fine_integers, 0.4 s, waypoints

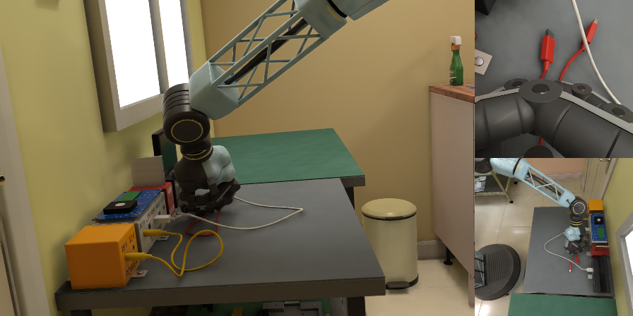R 826 -250 817, -23 -57 -79, -97 3 25, 0, tips 0 -14 165, 30 -54 60, 0 4 169, -30 -55 59. Camera 1005 783 1126, -22 -96 -20, -97 24 -10
82586,-25023,81725,18201,-17310,3203,0,0,-1425,16545,3034,-5365,6029,0,395,16897,-3034,-5479,5858

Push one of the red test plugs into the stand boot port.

81558,-21249,81614,18223,-17280,3147,0,0,-1244,16537,3034,-5264,6015,0,-599,16247,-3034,-5448,5764
